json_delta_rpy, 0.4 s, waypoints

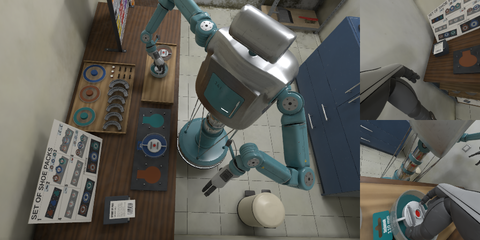R 127 -466 48, 0 0 -100, 10 100 0, 38, tips 15 11 124, 15 85 126, 6 43 66. L 445 251 270, 0 0 -100, -100 0 0, 96, tips 15 12 123, 21 -106 124, 4 -106 125. Base. Camera 711 196 1176, -35 -25 -90, -72 68 9

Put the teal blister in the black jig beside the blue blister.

{"right": {"position": {"x": 58.0, "y": 59.8, "z": 40.1}, "rotation": {"roll": -0.1, "pitch": -0.2, "yaw": 21.1}, "grip": 0.24, "thumb": {"thumb_x": 0.4, "thumb_y": 7.6, "thumb_z": -0.3}, "index": {"index_x": 0.2, "index_y": -8.4, "index_z": 0.0}, "middle": {"middle_x": 0.0, "middle_y": 1.0, "middle_z": -2.6}}, "left": {"position": {"x": 0.1, "y": 0.2, "z": 0.0}}, "base": {"forward": -0.1, "left": 0.1, "turn_left": 0.0}}
